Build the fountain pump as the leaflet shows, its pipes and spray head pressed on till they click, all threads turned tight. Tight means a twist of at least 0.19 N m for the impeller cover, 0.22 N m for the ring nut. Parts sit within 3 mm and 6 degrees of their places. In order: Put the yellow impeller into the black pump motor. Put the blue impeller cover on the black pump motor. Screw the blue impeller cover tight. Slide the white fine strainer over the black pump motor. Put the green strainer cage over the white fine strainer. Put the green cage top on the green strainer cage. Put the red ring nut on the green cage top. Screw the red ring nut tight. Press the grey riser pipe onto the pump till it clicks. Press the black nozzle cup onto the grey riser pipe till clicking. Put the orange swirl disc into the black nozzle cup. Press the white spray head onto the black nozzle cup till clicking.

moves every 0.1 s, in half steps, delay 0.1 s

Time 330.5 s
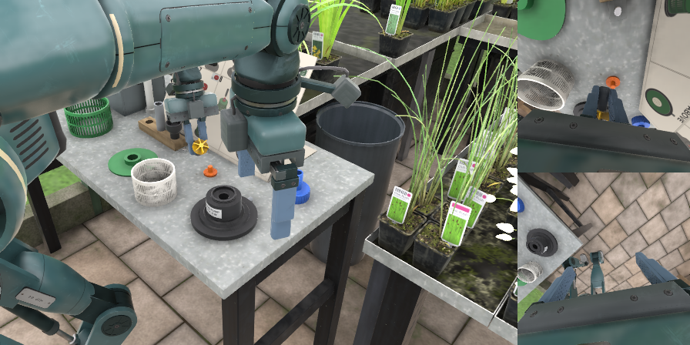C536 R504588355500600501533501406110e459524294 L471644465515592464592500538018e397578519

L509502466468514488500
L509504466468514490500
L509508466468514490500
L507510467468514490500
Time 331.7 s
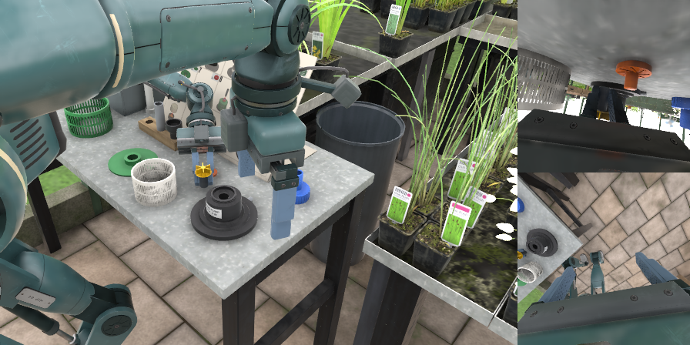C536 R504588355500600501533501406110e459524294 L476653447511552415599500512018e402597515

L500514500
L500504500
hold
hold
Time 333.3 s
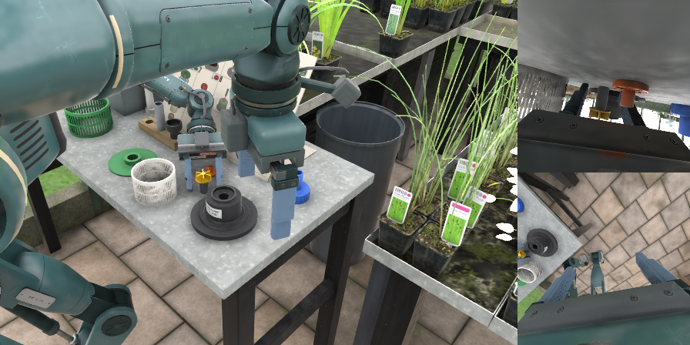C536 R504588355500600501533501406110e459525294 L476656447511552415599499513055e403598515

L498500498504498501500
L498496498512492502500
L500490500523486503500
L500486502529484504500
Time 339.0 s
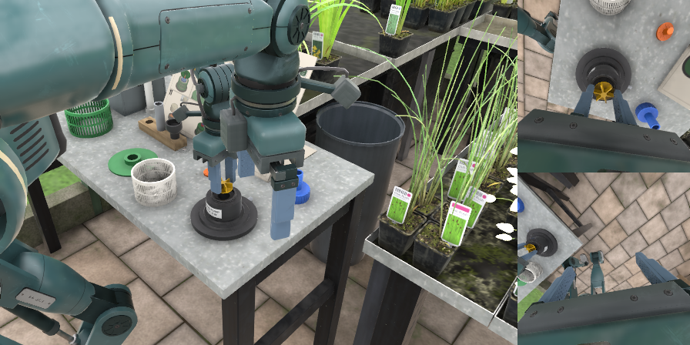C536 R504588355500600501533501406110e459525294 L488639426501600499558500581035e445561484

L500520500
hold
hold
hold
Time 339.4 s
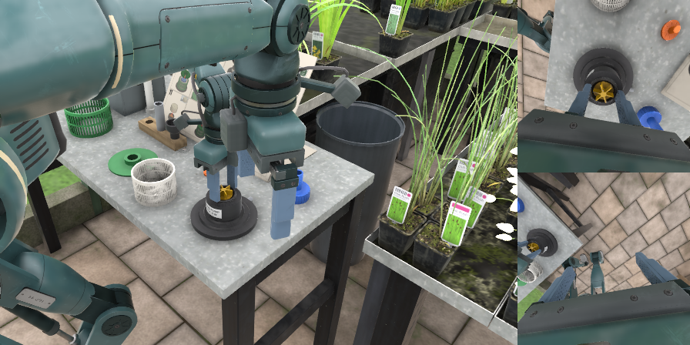C536 R504588355500600501533501406110e459525294 L488642426501600499558500581045e446562484

hold
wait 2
L502482502500498500500
L509464505500494500500
L528460514500484500500
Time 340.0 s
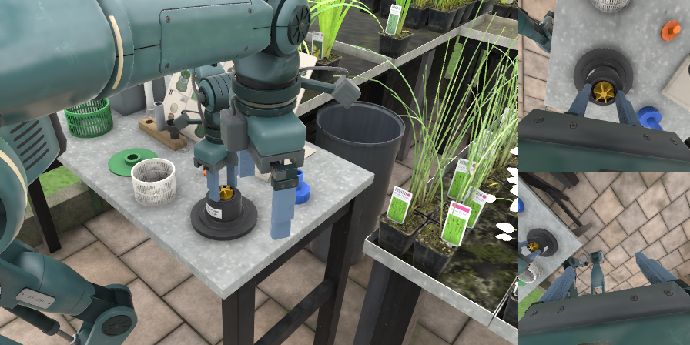C536 R504588355500600501533501406110e459525294 L488640426501600499558500582045e445561484

L550468525500476500500
L570480534500470500500
L580488539500466500535
L583496543500466500500
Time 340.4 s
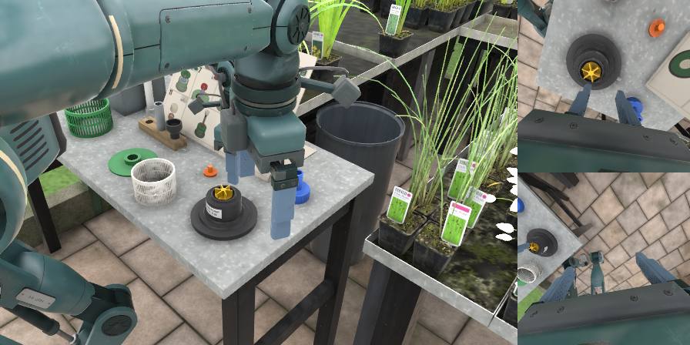C536 R504588355500600501533501406110e459525294 L500633432500600499540501592045e447561482

L587502544500466500500
L585510542500466500500
L581514541502466500500
L563520533502470498500
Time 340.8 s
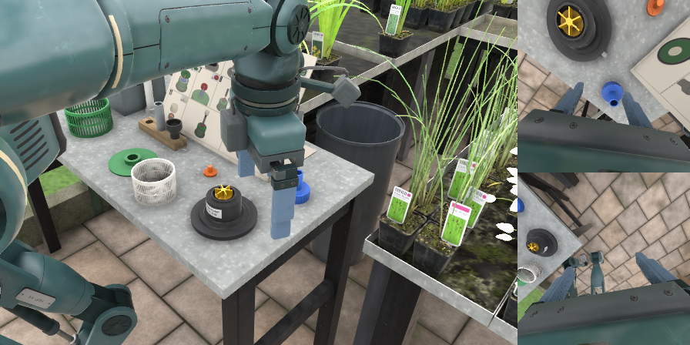C536 R504588355500600501533501406110e459525294 L516634440500600498518502598075e451565476

L544522522500476498500
L524514511
L508506503
L502500502502500500500
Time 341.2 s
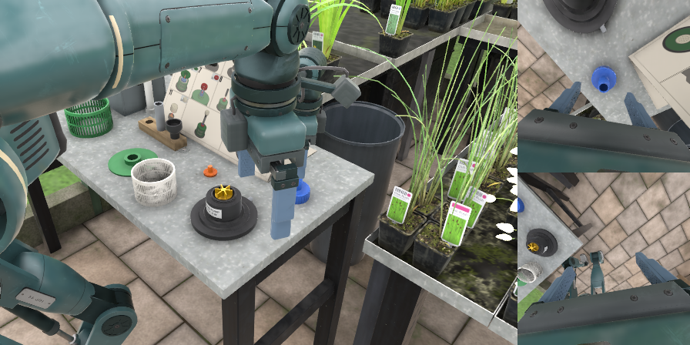C536 R504588355500600501533501406110e459525294 L526637445500600498501502600080e455572467

L500500500
hold
L500504500
L500526500
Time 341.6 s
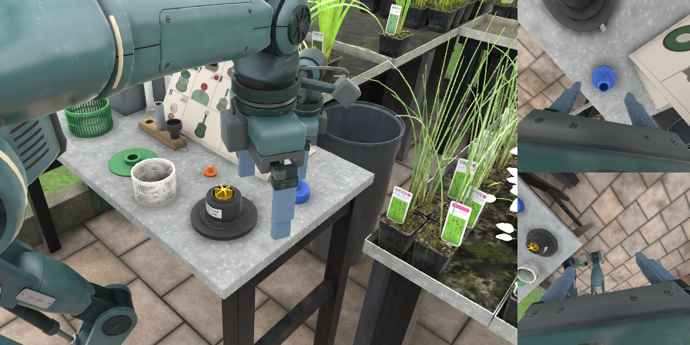C536 R504588354500600501533501406110e459525294 L527638445500600499501501600080e455572467

L500550500
L500564498
L498566500
L498562500
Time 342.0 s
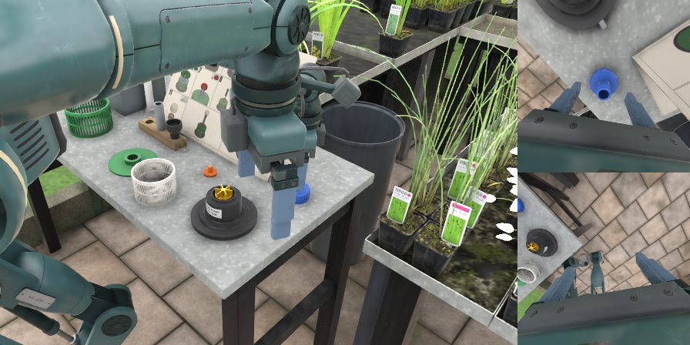C536 R504588355500600501533501406110e459525294 L527647445500600499501501600080e455577466

L500552500
L500530498
hold
L500500500
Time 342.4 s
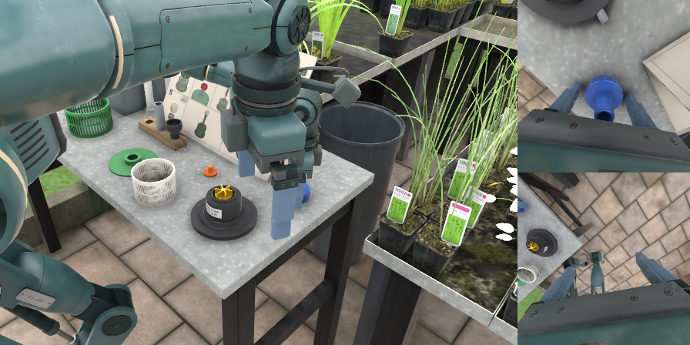C536 R504588355500600501533501406110e459525294 L526657445500600499501501600080e456583464

L500500502500500500476
hold
hold
hold
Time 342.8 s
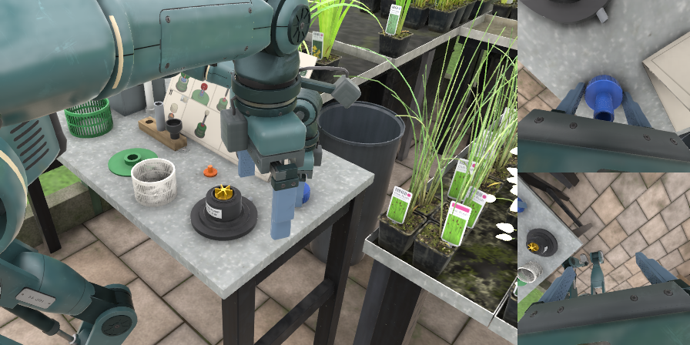C536 R504588355500600501533501406110e459525294 L526657445500600499501501600063e456583464

hold
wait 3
L491472495500494500500
L482442490500488500500
L463426481500480500500e484428545
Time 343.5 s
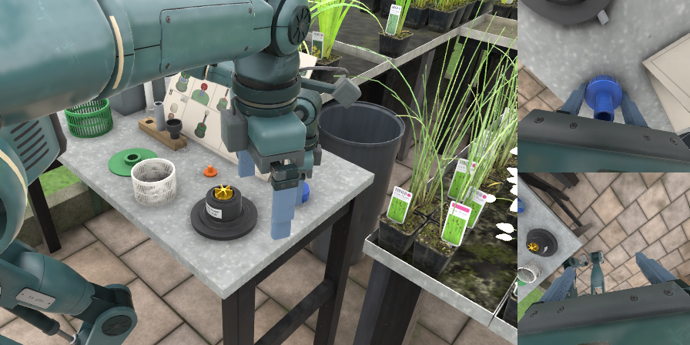C536 R504588355500600501533501406110e459525294 L526656445500600499499501600059e455582466

L443428470500474500500e477424550
L428436464500470500500e473430548
L422448461498468502500
L417456457498466502500
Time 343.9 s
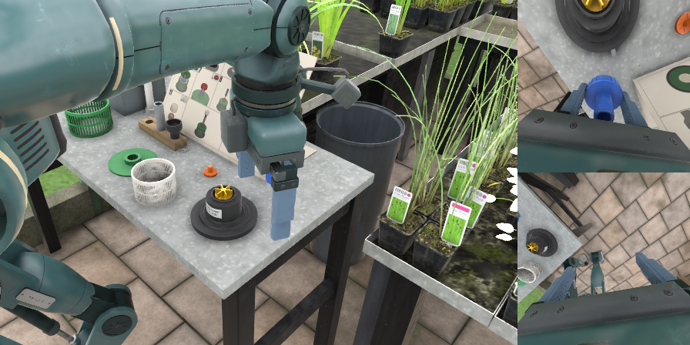C536 R504588354500600501533501406110e459525294 L515640439501600499481501598059e451566476

L413466456498464502500
L415478456500464502500
L422490461500466502500
L443508470500474500500
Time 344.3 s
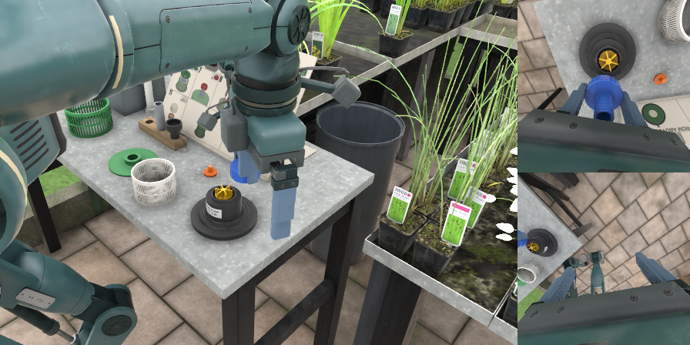C536 R504588355500600501533501406110e459525294 L494632429500600499454501589059e444554482

L465520481500482500500
L484516490498490502500
hold
hold
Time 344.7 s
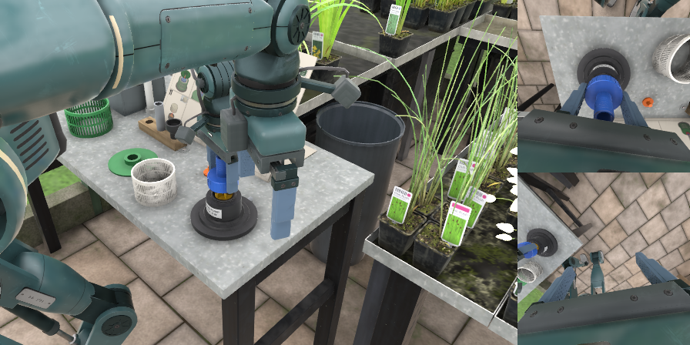C536 R504588354500600501533501406110e459525294 L487635425500600499443501582059e444554482

hold
L500508502
L500514502
L500518502
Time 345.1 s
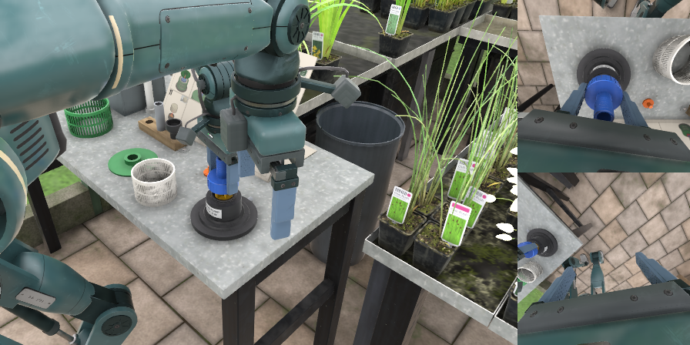C536 R504588355500600501533501406110e459525294 L487637425500600499443501582059e445555482

L502518500
L500518498
L500516500e503502495
L500510500
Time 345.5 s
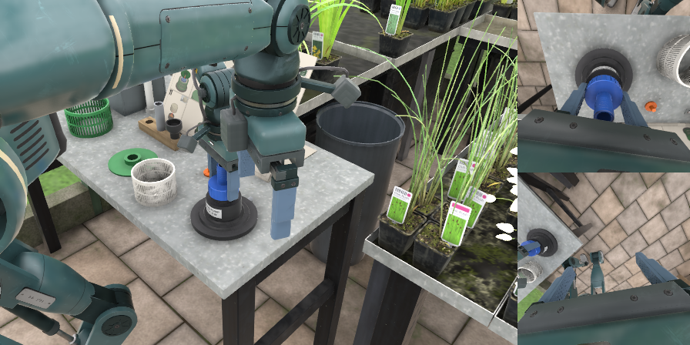C536 R504588355500600501533501406110e459525294 L487641425500600499443501583059e446556482

hold
L500500500
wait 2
L500502500500542500500
L500502500500582500500
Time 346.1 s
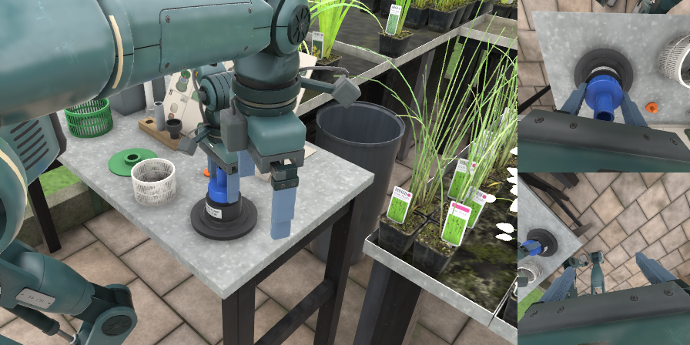C536 R504588355500600501533501406110e459525294 L487641425500600499444501583059e446556481

L500504500500598500500
L500504500500600500500
L500506500500600500500
L500506500498600500500
